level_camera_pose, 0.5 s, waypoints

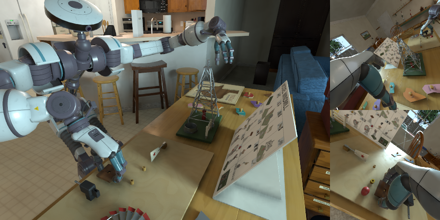R -193 457 485, -1 100 1, 87 1 -48, 53, tips 21 20 153, 33 93 154, 9 94 154. L 319 234 1101, 3 96 -29, -13 29 95, 119, tips 21 14 152, 30 -130 154, 6 -130 154. Camera 491, -1 44 90, 100 2 0
R452614371499600501587501452053t500500500i500500500m500500500 L580559525503596471487529595119t500500500i500500500m500500500

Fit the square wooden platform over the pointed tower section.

R452607372499600500588501452039t501512499i499493499m500494499 L580559525504596472487528595119
